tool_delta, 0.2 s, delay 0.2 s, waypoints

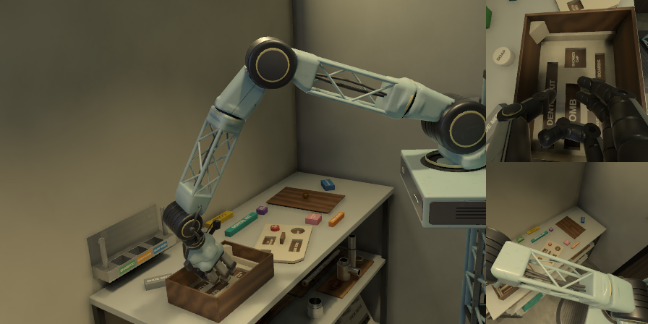R -135 783 1334, 21 87 45, 80 12 -59, 36, tips 0 -32 176, 30 27 178, 0 27 179, -30 -25 119. Camera 838, -2 31 95, 100 6 0

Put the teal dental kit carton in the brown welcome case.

R526489470500500500501t500498500i500500500m500500500r500500501
